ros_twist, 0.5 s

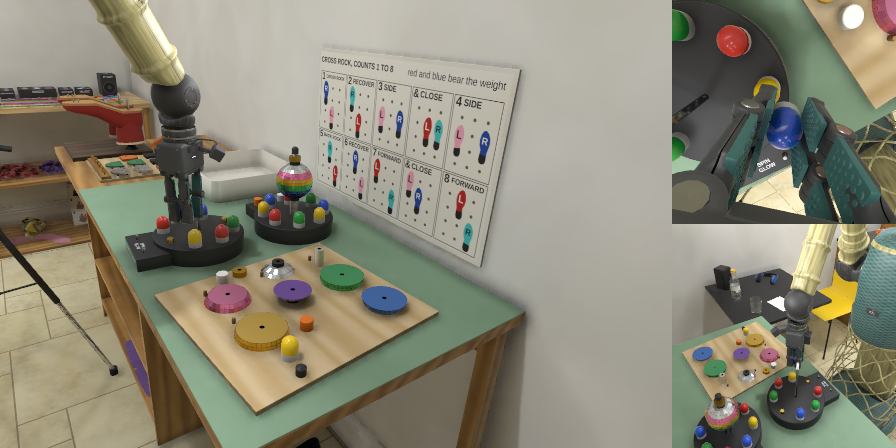R 613 -52 948, 1 0 -100, -86 -51 0, 24. Camera 214 -872 1305, 66 64 -39, 71 -70 5

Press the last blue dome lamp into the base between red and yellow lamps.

twist: {linear: {x: -0.012, y: 0.074, z: -0.052}, angular: {x: 0.00, y: 0.00, z: -0.32}}
gripper: {position: 0.000}
